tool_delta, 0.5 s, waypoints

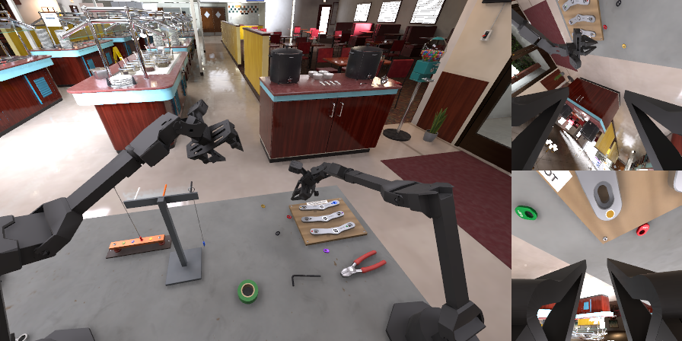R 161 623 662, -52 84 17, -34 -2 -94, 25. L -72 326 532, 52 68 52, -82 56 10, 66. Camera 684, 0 59 81, 100 0 0

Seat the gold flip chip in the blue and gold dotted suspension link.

R418539565525500537500 L500500500
